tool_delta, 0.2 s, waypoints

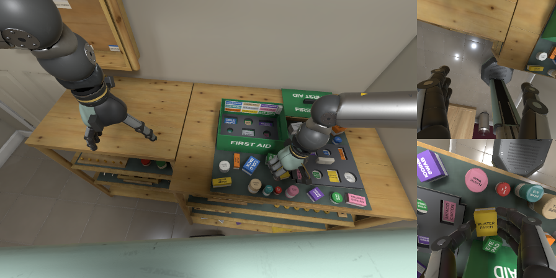R 274 635 279, 0 100 0, -97 0 -24, 34, tips 0 -27 145, 23 25 147, 0 25 147, -23 25 147. L -226 407 273, 0 100 0, 100 0 5, 126, tips 0 76 145, 23 -74 147, 0 -74 147, -23 -74 147. Base. Camera 1549, 0 83 55, 100 0 0

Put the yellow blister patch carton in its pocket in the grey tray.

R513452500500500509485t500518494i500489497m500489497r500489497 L500500500 B500500500
